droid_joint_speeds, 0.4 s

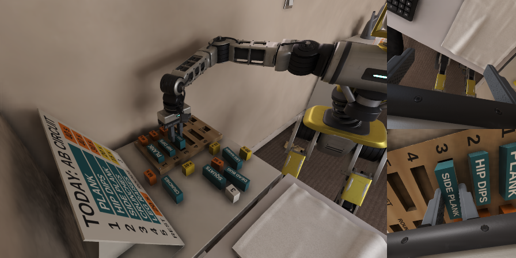R joints 65 87 -73 88 -91 81 -72, 369 -535 62, 0 0 -100, 95 -30 0, 23. L joints 122 28 -102 81 -63 98 -128, 472 133 308, 0 0 -100, 0 -100 0, 110. Torso joints 310. Base. Camera 801 -174 521, -67 -44 -60, -55 84 0

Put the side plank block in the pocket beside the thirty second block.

[-0.01, -0.01, -0.01, 0.00, 0.00, -0.02, -0.03, 1.00, 0.00, 0.00, 0.00, 0.00, 0.00, 0.00, 0.00, 0.00, 0.000, 0.000, 0.000, 0.000]
